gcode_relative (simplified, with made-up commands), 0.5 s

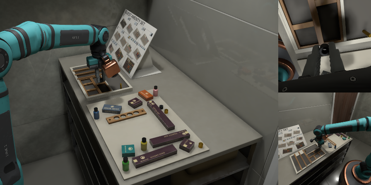R 492 442 90, 0 0 -100, 99 16 0, 17. Camera 311 -718 744, 26 81 -53, 95 -30 1

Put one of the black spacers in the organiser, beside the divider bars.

G91 G1 X49.2 Y98.5 Z-2.3 A0.3 B0.2 C-1.1 S0.0
